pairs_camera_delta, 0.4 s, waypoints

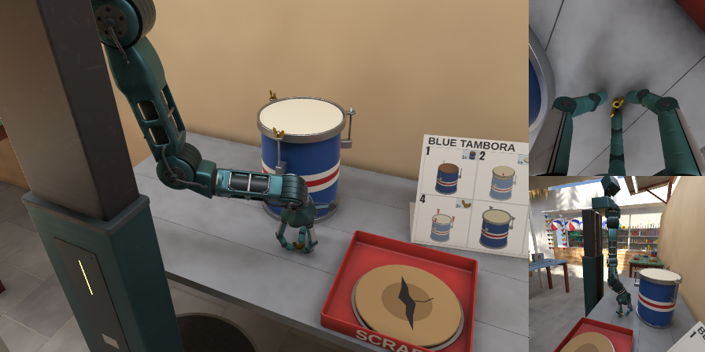R 96 189 1185, 4 83 55, -36 53 -77, 34, tips 0 -25 153, 22 13 152, -22 13 152. Base. Camera 831, -4 -83 -55

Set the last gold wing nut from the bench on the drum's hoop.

position x=+0 y=+2 z=+1 rotation rx=+0.0 ry=-0.1 rz=+0.1 grip=-11 thumb thumb_x=+0 thumb_y=+7 thumb_z=+0 index index_x=-5 index_y=-3 index_z=+0 middle middle_x=+5 middle_y=-3 middle_z=+0 | base forward=+0 left=+0 turn_left=+0.0
